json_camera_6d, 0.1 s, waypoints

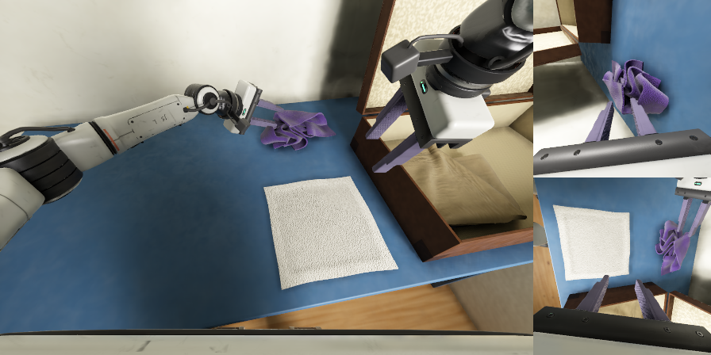R 208 -52 381, 0 36 93, 0 -93 36, 60. L 28 -194 647, 67 -7 74, -42 79 45, 38. Base. Head 0 52. Camera 477, 0 -62 -78
{"right": {"position": [0.208, -0.052, 0.381], "rotation": [-1.000, -0.003, -0.002, 0.002, -0.931, 0.364], "gripper": 0.060}, "left": {"position": [0.028, -0.194, 0.647], "rotation": [0.617, 0.613, -0.493, -0.419, 0.787, 0.453], "gripper": 0.038}, "base": [0.000, 0.000, 0.000], "head": [0.001, 0.900]}

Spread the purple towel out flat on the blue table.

{"right": {"position": [0.207, -0.052, 0.381], "rotation": [-1.000, -0.004, -0.003, 0.003, -0.931, 0.364], "gripper": 0.060}, "left": {"position": [0.030, -0.194, 0.648], "rotation": [0.618, 0.613, -0.492, -0.418, 0.786, 0.455], "gripper": 0.038}, "base": [0.000, 0.000, 0.000], "head": [-0.007, 0.897]}
